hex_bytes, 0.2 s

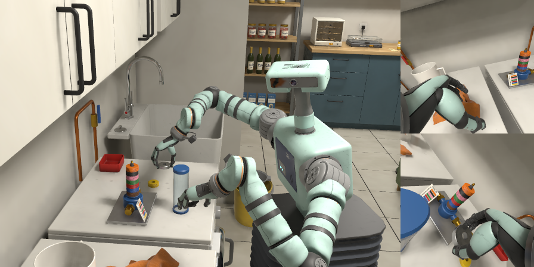R -117 690 1474, 0 100 -1, -99 0 -13, 36, tips 13 13 105, 20 62 106, 5 62 105. L -5 622 1066, -12 85 51, 97 0 24, 41, tips 13 -2 104, 13 -76 105, 5 -37 63. Base. Camera 832, 1 36 93, 100 -2 0

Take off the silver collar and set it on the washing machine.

7797289E67EF80184FBC380080080080080080080080080095F6FE9828089357F07D4800800800800800800800800800800800800
